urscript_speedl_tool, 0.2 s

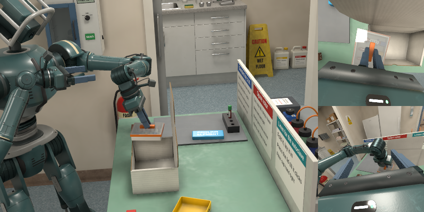R -283 445 1471, 90 7 43, 43 2 -90, 110. L -89 660 1493, 36 93 -2, -12 3 -99, 13. Base. Camera 1716, -2 37 93, 100 7 0

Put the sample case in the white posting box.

speedl(in_tool([0.000, 0.000, 0.000, 0.00, 0.00, 0.00]), a=5) # right
rq_move(0) # right
speedl(in_tool([0.048, 0.192, 0.014, 0.13, 0.00, -0.41]), a=5) # left
rq_move(254) # left
set_base([0.000, 0.000, 0.00])
